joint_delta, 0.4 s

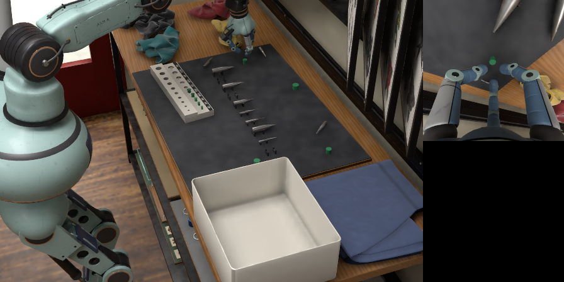R joints -23 72 34 -2 56 -68, 670 301 66, 17 10 -98, -2 100 10, 27, tips 0 -21 147, 19 11 147, -18 11 146. Torso joints 282. Base. Camera -45 -1430 1151, 25 74 -62, 94 -34 -3

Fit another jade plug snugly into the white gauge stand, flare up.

R501517474504503491499i500500500m500499500 B500500500
